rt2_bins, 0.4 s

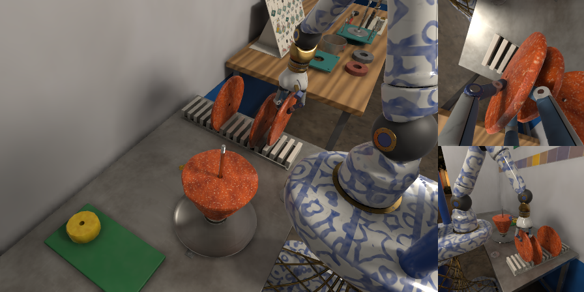R 354 -221 198, 1 2 -100, 100 0 1, 5, tips 0 -16 146, 5 6 144, -6 6 144. Base. Camera 173 558 767, 33 -62 -71, -85 -53 7

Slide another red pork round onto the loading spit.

0 120 132 192 165 96 160 230 128 129 127 129 127 128 127 128 129 128 128 128
